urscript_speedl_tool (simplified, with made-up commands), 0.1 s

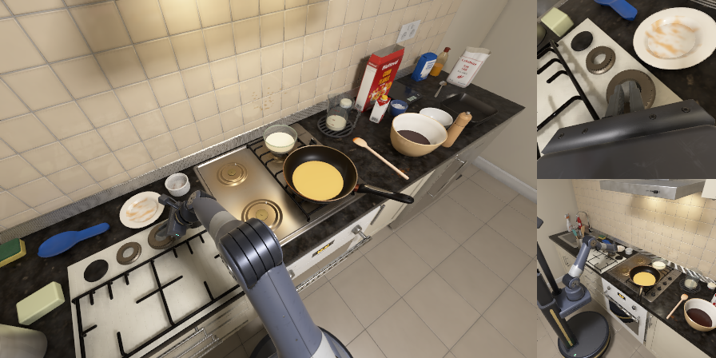R -376 752 381, -76 65 -7, -8 1 100, 12. Base. Camera 792, -1 78 63, 100 1 0

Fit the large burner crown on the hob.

speedl(in_tool([-0.026, 0.000, 0.044, 0.00, 0.00, 0.00]), a=5)
rq_move(226)
set_base([0.000, 0.000, 0.00])
